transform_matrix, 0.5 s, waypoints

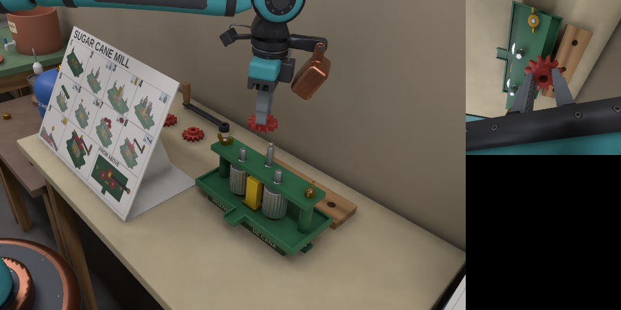R 642 -372 213, 0 1 -100, 81 59 1, 27. Base. Camera 172 -875 591, 51 64 -57, 80 -60 4
matrix: -0.592 0.806 0.002 0.642 0.806 0.592 0.011 -0.372 0.008 0.008 -1.000 0.213; gripper: 0.027
base: 0.000 0.000 0.000

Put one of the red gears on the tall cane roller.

matrix: -0.603 0.798 -0.004 0.626 0.797 0.603 0.007 -0.418 0.008 0.001 -1.000 0.212; gripper: 0.000
base: 0.000 0.000 -0.001
